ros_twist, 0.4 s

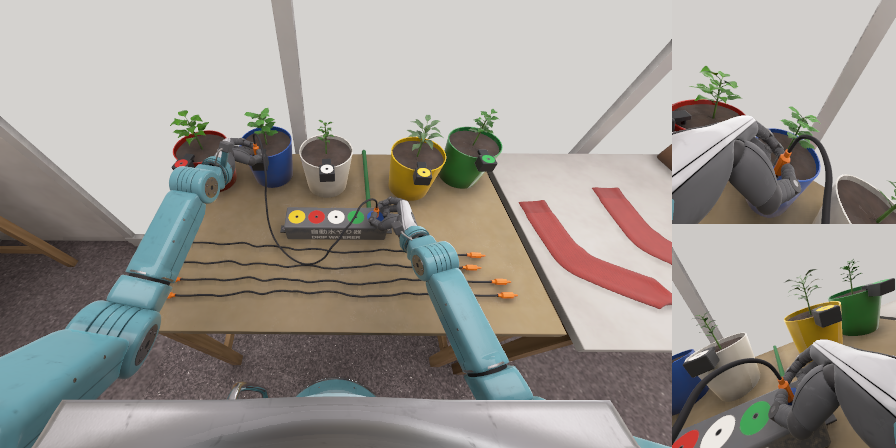R 550 -96 76, 48 73 -48, 84 -54 3, 2, tips 18 35 105, 19 58 107, 6 45 62. L 685 198 163, 56 -71 -44, -79 -62 -1, 1, tips 20 -35 106, 19 -57 107, 6 -45 63. Base. Head 0 54. Camera 133 0 592, 59 0 -81, 0 -100 0

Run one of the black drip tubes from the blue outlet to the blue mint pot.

right_twist: {linear: {x: 0.000, y: 0.000, z: 0.000}, angular: {x: 0.00, y: 0.00, z: 0.00}}
right_gripper: {position: 0.000}
right_thumb: {thumb_x: 0.000, thumb_y: 0.000, thumb_z: 0.000}
right_index: {index_x: 0.000, index_y: 0.000, index_z: 0.000}
right_middle: {middle_x: 0.000, middle_y: 0.000, middle_z: 0.000}
left_twist: {linear: {x: 0.002, y: -0.003, z: 0.000}, angular: {x: 0.07, y: -0.13, z: -0.20}}
left_gripper: {position: 0.000}
left_thumb: {thumb_x: 0.000, thumb_y: 0.000, thumb_z: 0.000}
left_index: {index_x: 0.000, index_y: 0.000, index_z: 0.000}
left_middle: {middle_x: 0.000, middle_y: 0.000, middle_z: 0.000}
cmd_vel: {linear: {x: 0.000, y: 0.000}, angular: {z: 0.000}}
head: {pan: 0.00, tilt: 0.00}
